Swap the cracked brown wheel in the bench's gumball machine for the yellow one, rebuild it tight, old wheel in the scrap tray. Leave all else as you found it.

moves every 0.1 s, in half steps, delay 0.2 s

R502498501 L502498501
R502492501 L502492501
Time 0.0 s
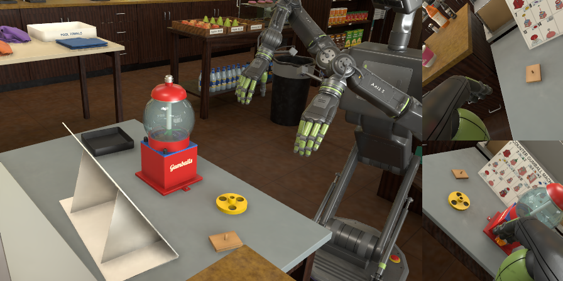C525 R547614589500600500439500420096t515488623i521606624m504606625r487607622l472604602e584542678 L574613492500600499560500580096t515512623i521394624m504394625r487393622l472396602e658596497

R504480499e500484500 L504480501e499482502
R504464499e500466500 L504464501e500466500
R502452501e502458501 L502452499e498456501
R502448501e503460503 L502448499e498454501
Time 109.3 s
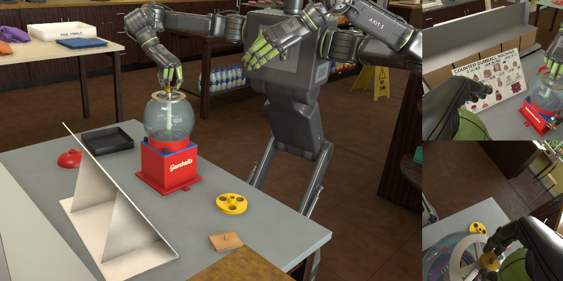C525 R473595552500600500591500459020t517529624i525563626m506565625r490543556l478542551e448554634 L540560506477587544588500547096t515512623i521394624m504394625r487393622l472396602e642551494

hold
hold
R499498498500506500500t499513496i499494498m500493497
R499498498500510500500t501500500i501500500m500499500
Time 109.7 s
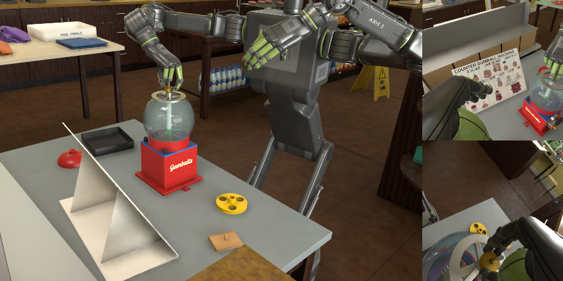C525 R473595552500600499591500460020t516529624i524563625m506565625r490543556l478542551e448554634 L540560506476587544588500547096t515512623i521394624m504394625r487393622l472396602e642551494

R499498498500522500500t501498500i500502500m500502500
R499500498500538500500t501496500i500504500m500504500
R500500500501566502500i499504500
R502498503502592499500t499497500m500502500e508486564
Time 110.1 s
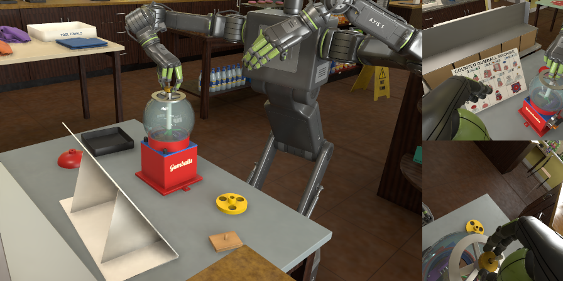C525 R472595552500600499586500449025t517526624i525565625m506567625r490543556l478542551e448554636 L540560506476587544588500547096t515512623i521394624m504394625r487393622l472396602e642551494

R504496505500594497500t500499500
R506496505499586498500t499500500i500502500r500498503l500499503
R507498502499582498500i500501500r500498506
R504498499502582499500t499500500r500500505l501497504e502482503
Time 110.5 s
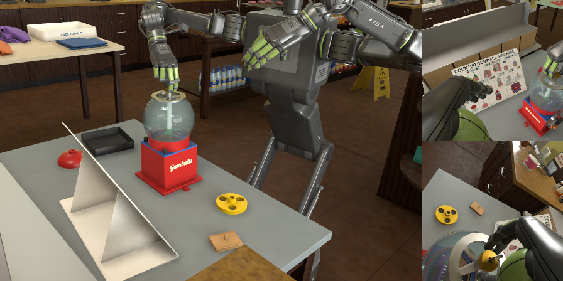C525 R472595552500600500546500411031t517523624i524568625m506569625r490543556l478542551e449552647 L540560506477587544588500547096t515512623i521394624m504394625r487393622l472396602e642552494

R502498499502584499500r500500503l501499504
R503498500502586499500t499500500i499500500r500500502l500499504e498470471
R501500502502588499500r500500502
R501498502501590502500r500500502l500500502e500462430
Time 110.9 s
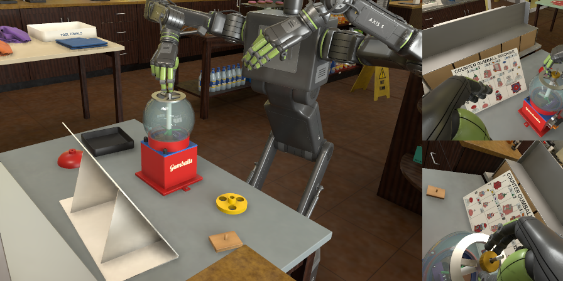C525 R472595552500600500477500403031t516524624i524570625m506569625r490541562l479539556e450549649 L540560506477587544588500547096t515512623i521394624m504394625r487393622l472396602e642551494

R501498502503600500500r500500502
R498498501502608499500
R498500501503612500500r500499501e519466386
R500500500503614500500r500499501e534454385
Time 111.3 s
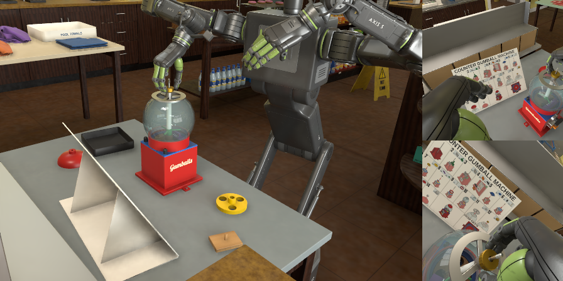C525 R472595552500600500425500434031t515524624i523570625m506570625r490541564l478539559e450541635 L540560506477587544588500547096t515512623i521394624m504394625r487393622l472396602e642551494

R501498502503614500500l501500501e549436398
R500496503503614500500r500500501e558428414
R500494503500616500500e556446425
R500496503500610500500e548462441
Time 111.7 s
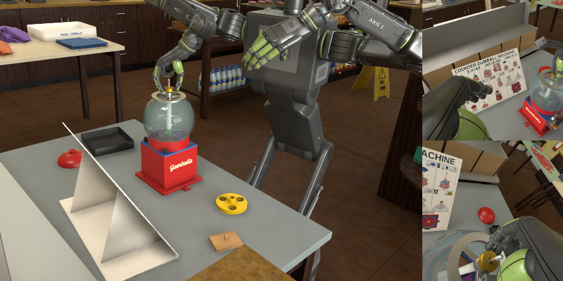C525 R472596551500600499401500511031t515524624i523570625m506570625r490540565l479539559e457531613 L540560506476587544588500547096t515512623i521394624m504394625r487393622l472396602e642551494

R500498503500588500500
R498498501500566500500e515498474
R498500504502556499500e535470474
R500498503500552500500e563442470
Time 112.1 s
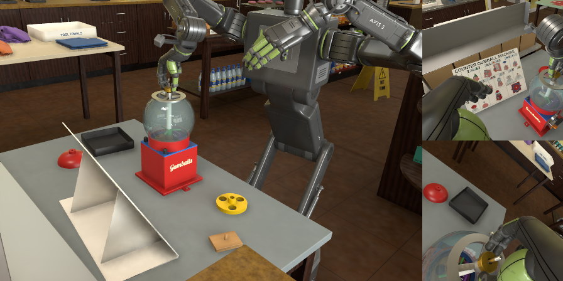C525 R473595551500600500442500581031t515524624i523570625m506569625r490540566l479539560e466522600 L540560506476586544588500547096t515512623i521394624m504394625r487393622l472396602e642551494

R500494500498534501500e550458480
hold
hold
hold
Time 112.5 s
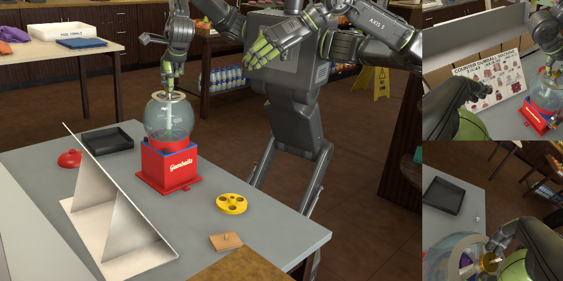C525 R473595551499600500469500595031t515523624i523570625m506569625r490540566l479539560e476514595 L540560506476586544588500547096t515512623i521394624m504394625r487393622l472396602e642551494

R498500504
hold
Rt500510500i500495500m500495500
R502498503500498500500
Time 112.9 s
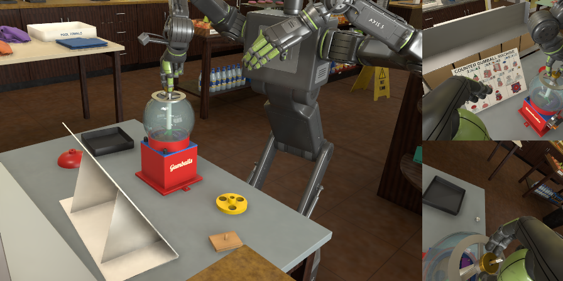C525 R472595551500600500469500595031t515523624i523570625m506569625r490540566l479539560e476514595 L540560506476587544588500547096t515512623i521394624m504394625r487393622l472396602e642551494

R501498504500494500500t500503500i500495500m500495500
R499498506500488500500t500497500i500495500m500500499
R499500506499482498500t500507498i500497499m500497499
R500500503499472498500t501519495i499494498m500493497r500500498l500500498
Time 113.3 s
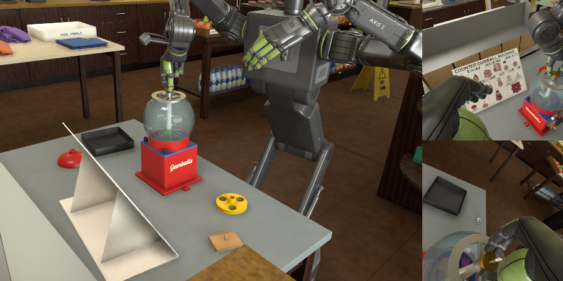C525 R473595551499600500466500594025t516526625i524565626m506566626r490540566l479539560e476514595 L540560506476586544588500547096t515512623i521394624m504394625r487393622l472396602e642551494

R500498503500452500500t502529490i499490496m500488495r500500497l500500497
R501498504500420500500t502530489i498489496m500488495
R502498506500398500500t501530489i498488496m499487495r500500497l501500497e469500546
R502498506498390501500r500500497e448518561
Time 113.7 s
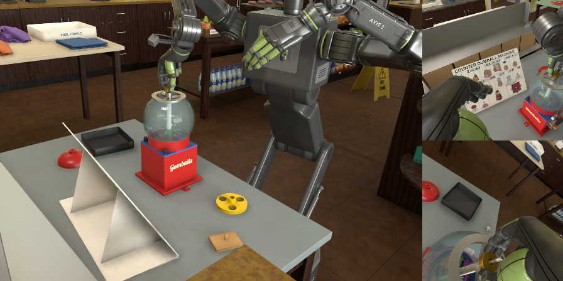C525 R472595551500600500446500584022t516528624i524564625m506565625r490540564l479539558e476513597 L540560506476586544588500547096t515512623i521394624m504394625r487393622l472396602e642551494

R502500506497388500500l501501498e438534574
R502500506500388500500t500528489r500500497l500500498
R502500506500386500500e443544595
R505500506497386500500t499528489r500501497l500500498
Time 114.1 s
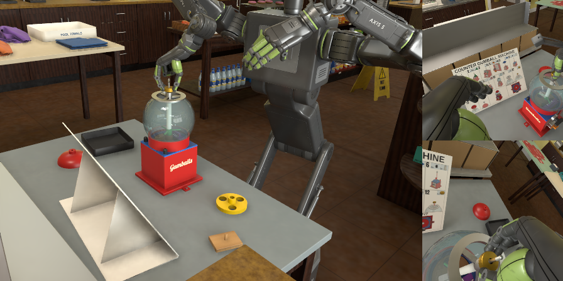C525 R472595551500600499401500511021t517529624i523564625m505565625r490540561l479540555e466516610 L540560506476586544588500547096t515512623i521394624m504394625r487393622l472396602e642551494

R502500506497390500500
R504500505497394500500
R504500505497400500500t499526490i498485495r500501498l500501499
R502498503497410500500
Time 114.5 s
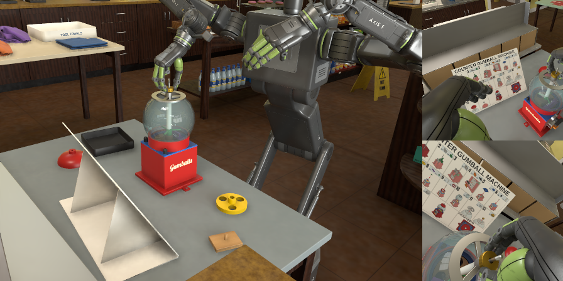C525 R472595551500600500425500434021t517530624i523565625m505566625r490541558l479540553e456525632 L540560506476586544588500547096t515512623i521394624m504394625r487393622l472396602e642551494

R502498503497418500500
R501498502497422500500m501485494r499501499l500501499
R500498500497424500500
R500498500498426501500e490542503
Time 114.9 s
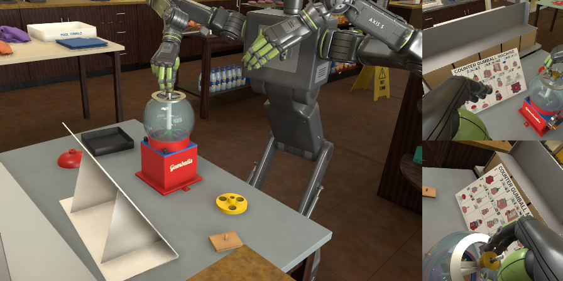C525 R472595552499600500481500402021t514530624i524565625m505566625r490542556l478541552e453536648 L540560506476587544588500547096t515512623i521394624m504394625r487393622l472396602e642551494

R498498501498422501500t503527490i498487496r500501500e484558489
R497498500498416501500e484556472
R497498500500412503500e485546454
R498498501500404503500
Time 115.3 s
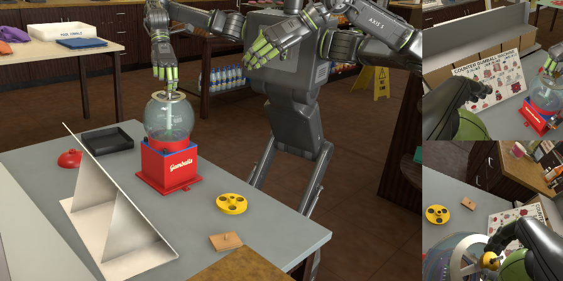C525 R472595552500600500531500405021t514529624i524564625m507566625r490543556l478541551e451546649 L540560506476587544588500547096t515512623i521394624m504394625r487393622l472396602e642551494

R498500501498400501500
R500500500500432500500
R500498500501472502500
hold
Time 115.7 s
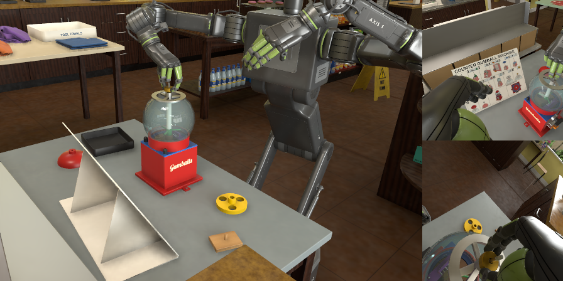C525 R472595552501600499589499454021t516529624i524564625m507566625r490543556l478541551e448553637 L540560506476587544588500547096t515512623i521394624m504394625r487393622l472396602e642551494

hold
R500500500501504502500t500522492i498490496m499488495
R500498500500510500500t500509498i499496499m499495498
R500498500498520501500t500499500i500501500m500501500
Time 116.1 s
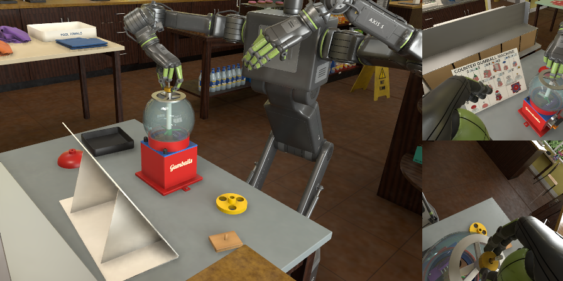C525 R472595552500600500591500459021t516529624i524564625m507566625r490543556l478541551e448553634 L540560506476587544588500547096t515512623i521394624m504394625r487393622l472396602e642551494

R500498500498536501500t500497500i500503500m500503500e502494529
R501498502501566502500t500496500i500504500m501504500
R502498503502592499500e508482561
R502496503499596498500m500501500
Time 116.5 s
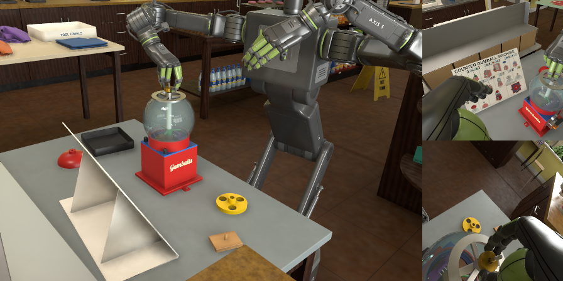C525 R472595552500600500580500440026t516526624i524567625m507568625r490543556l478541551e448553638 L540560506476587544588500547096t515512623i521394624m504394625r487393622l472396602e642551494

R505494504499586498500i500501500r500498503l500500502
R507496502500582500500r500497504l500499503
R504496499502582499500t499500500r500498507l501498506e504480502
R503498500502582499500
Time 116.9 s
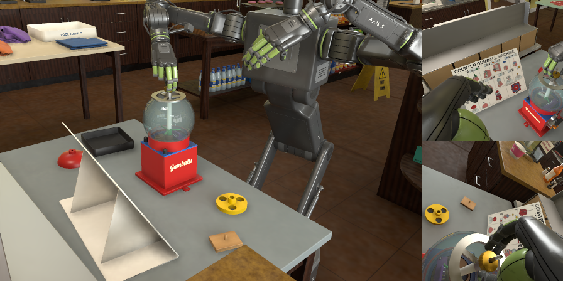C525 R472595552500600500524500403031t516524624i524569625m507570625r490542558l478541552e450550649 L540560507476587544588500547096t515512623i521394624m504394625r487393622l472396602e642551494

R503498500502584499500r500500504l500500503e501466472
R501498502502588499500r500500502l500500502
R501498502500592500500r500500502
R501498502501600502500m499500500e506456408
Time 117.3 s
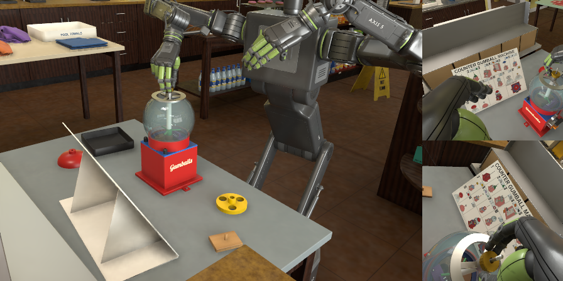C525 R472595552500600500462500408031t515524624i524569625m507570625r490540564l478540557e450545647 L540560506477587544588500547096t515512623i521394624m504394625r487393622l472396602e642551494

R500498500503608500500l501500501
R498498501503612500500e522458386
R498500501502614499500
R501500502502614499500e540460400
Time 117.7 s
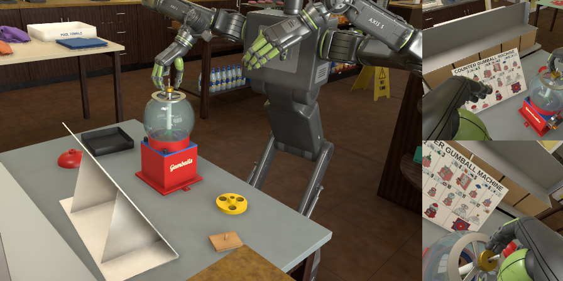C525 R472594552500600499408500460031t515524624i524570625m506570625r490540565l479539559e452536629 L540560506476587544588500547096t515512623i521394624m504394625r487393622l472396602e642551494

R502500503502614499500e554440412
R500496503503614500500e556446425
R500496503503610500500r500500501e550464440
R498496501500590500500e533484458
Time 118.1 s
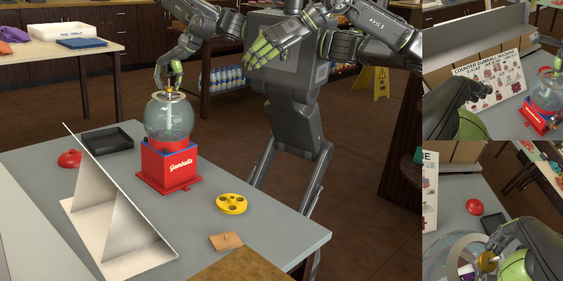C525 R472595552500600499405500532031t515524624i524570625m506570625r490540565l479540559e460526608 L540560506477587544588500547096t515512623i521394624m504394625r487393622l472396602e642551494

R498496501498570501500e517496472
R498500504500560500500e537470472
R498500504499550498500e558448471
R500494500497528500500
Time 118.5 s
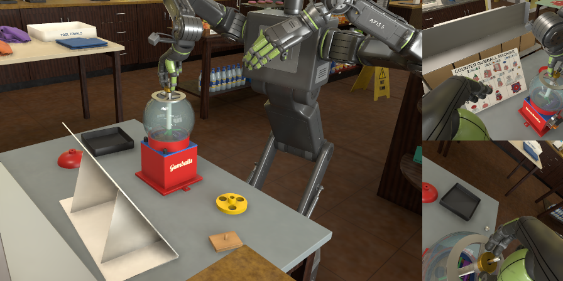C525 R473595552499600500452500588031t515524624i524570625m506570625r490540566l479540559e468521599 L540560506476586544588500547096t515512623i521394624m504394625r487393622l472396602e642551494

Re515490494
hold
R498500504500500500500
Rt500505500i500495500m500495500
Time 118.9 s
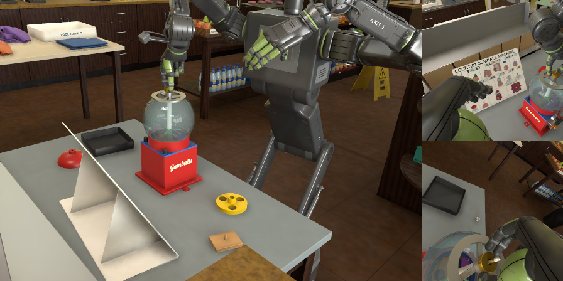C525 R473594551499600499469500595031t515524624i524570625m506570625r490540566l479540559e476514595 L540560506476586544588500547096t515512623i521394624m504394625r487393622l472396602e642551494

R501498504500498500500
R501498504500494500500t500505500i500495500m500495500
R501498504500490500500t500499500i500495500m500495500
R501498504500484500500t500508498i499497499m500497499r500500499
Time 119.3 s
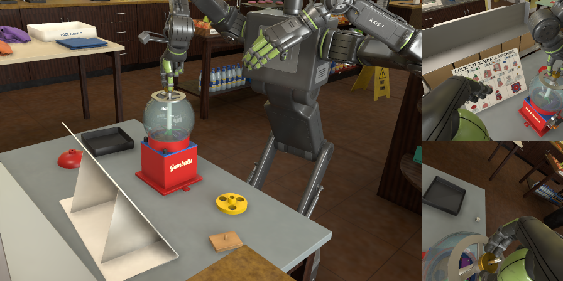C525 R472594551499600499469500595026t515526625i524566625m506567625r490540566l479540559e476514595 L540560506476586544588500547096t515512623i521394624m504394625r487393622l472396602e642551494

R500498503500474500500t501519495i499493498m500493497r500500497l500500498
R500500503500458500500t502529490i498489496m500489495
R501498504500426500500t502529489i498488495m500488494r500500497l500500497
R501498504500400500500t502529489i498487495m500487494r500500497e471498544
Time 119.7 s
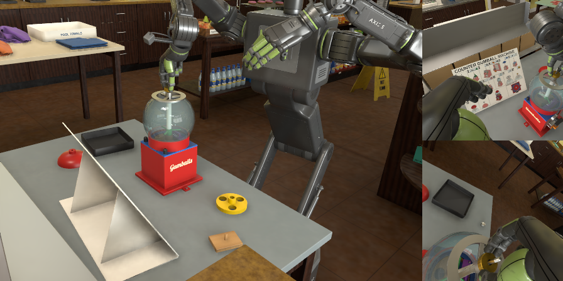C525 R472594551500600500457500590023t516526624i523564625m506564625r490540565l479540559e476513596 L540560506476586544588500547096t515512623i521394624m504394625r487393622l472396602e642551494

R502500506500390500500r500500497l501501498e447518560
R502500506499388498500i498486496r500500497l501501498e437536572
R502500506499388498500t500528490r500500497l500501498
R502500506499388498500
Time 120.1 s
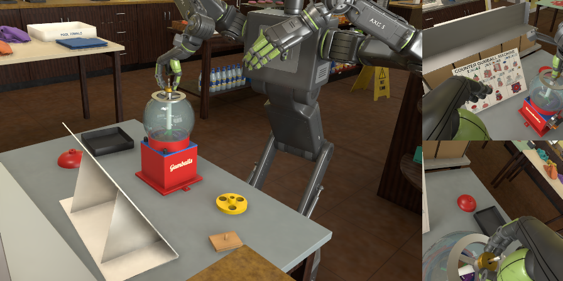C525 R472594551500600500406500535021t517529624i524564625m506564625r490540561l479540555e470513605 L540560506476586544588500547096t515512623i521394624m504394625r487393622l472396602e642551494

R504500505500386500500r500501497l500500498e445552604
R504500505498388501500
R504500505497394500500t499527490i498485495m499485494l500501498
R504500505497398500500
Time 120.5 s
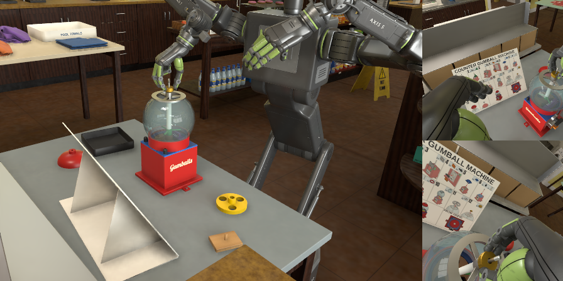C525 R472594551500600500407500463021t517529624i524564625m507565625r490541559l479541553e459521625 L540560506476586544588500547096t515512623i521394624m504394625r487393622l472396602e642551494

R505500504497406500500r499501499
R502500503497416500500
R501498502497420500500
R500498500497422500500t504526490r500501499
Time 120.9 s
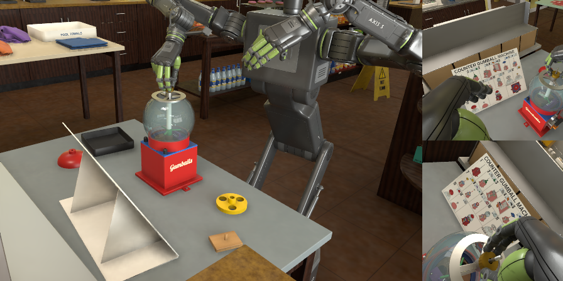C525 R472594552499600500465500406020t514530624i525564625m506566625r490542557l478542551e453534645 L540560506476587544588500547096t515512623i521394624m504394625r487393622l472396602e642551494

R500498500497424500500e489546506
R498498501498424501500e486554491
R498496501500418503500e484554472
R497492500500412503500e485544454
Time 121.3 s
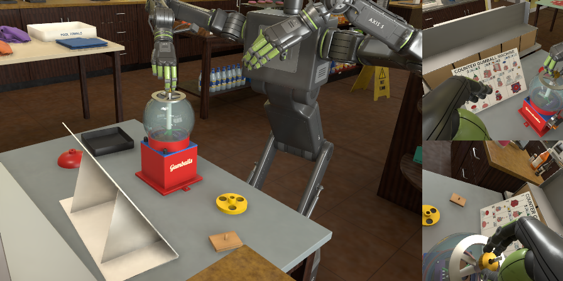C525 R472594552500600500516500401020t513529624i525563625m506565625r490542556l478542551e451543650 L540560506476587544588500547096t515512623i521394624m504394625r487393622l472396602e642551494

R498492501501404502500
R500492500498398501500
R500492500498428501500
R500494500500470500500
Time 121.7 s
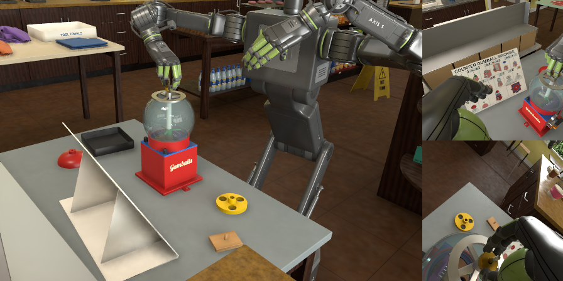C525 R472593552500600500579500439020t515529624i525563625m506565625r490543556l478542551e449552641 L540560506476587544588500547096t515512623i521394624m504394625r487393622l472396602e642551494

hold
hold
R501468502t502525491i497488495m500487494
R498442501t502519494i497490497m500490496l500500499
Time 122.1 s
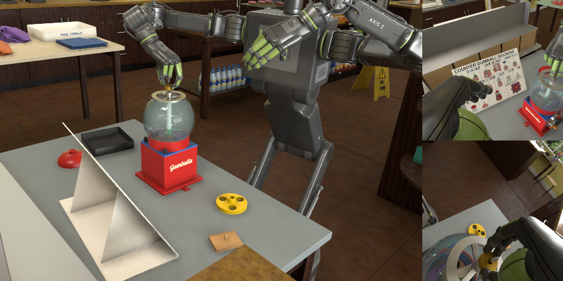C525 R472593552501600499591499459020t515529624i525563625m506565625r490543556l478542551e448553634 L540560506476587544588500547096t515512623i521394624m504394625r487393622l472396602e642551494

R484434502501508502500e504470499
R462444506501520502500t502521494m499489496
R427476512500536500500t501523492i498487496m499487495
R400510517500550500500t502526491i498486495m500486494
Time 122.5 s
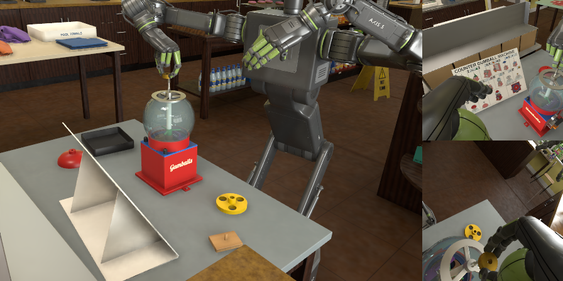C525 R471583552500600500590500457021t516529624i524564625m506565625r490543556l478542551e449549633 L540560506476587544588500547096t515512623i521394624m504394625r487393622l472396602e642551494

R387528519500558500500t502528490i498485495m500486494
R388532517500560503500e503508540
R396544511500560503500i498486495
R404556505500562503500
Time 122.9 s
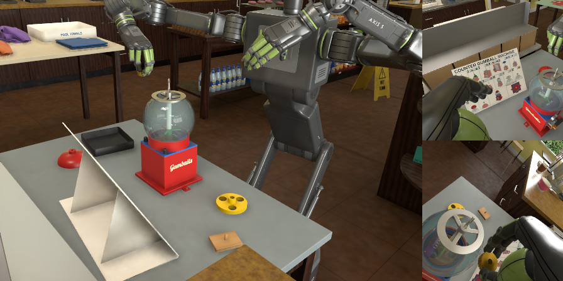C525 R448584555501600500566499425021t516529624i524564625m506565625r490543556l478542550e449550641 L540560506476587544588500547096t515512623i521394624m504394625r487393622l472396602e642551494

R416574498501566502500
R429586488498566501500
R447598482498562501500
R462604479500560503500e497518490
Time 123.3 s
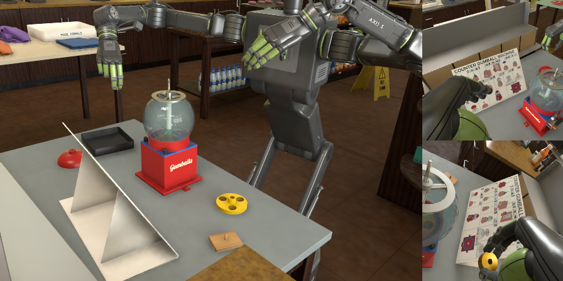C525 R427598554500600500523500403021t515529624i524563625m506565625r490543556l478542550e449554647 L540560506476587544588500547096t515512623i521394624m504394625r487393622l472396602e642551494

R472608473500558503500e495516474
R476608471498558501500e495516464
R478608471498556501500e494518449
R478608471498556501500
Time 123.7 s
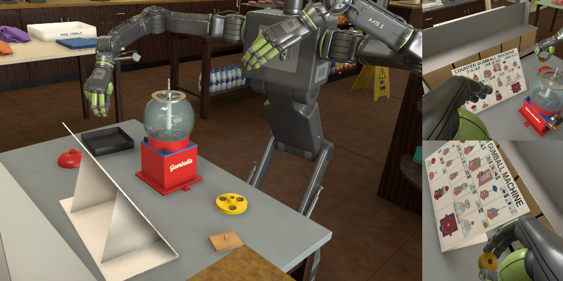C525 R419618550500600500483500401021t515529624i524563625m506565625r490543556l478542550e448558644 L540560506477587544588500547096t515512623i521394624m504394625r487393622l472396602e642551494

R478610471500556500500
R477610470501556502500
R477608470500554503500
R478604471500550503500e523568410
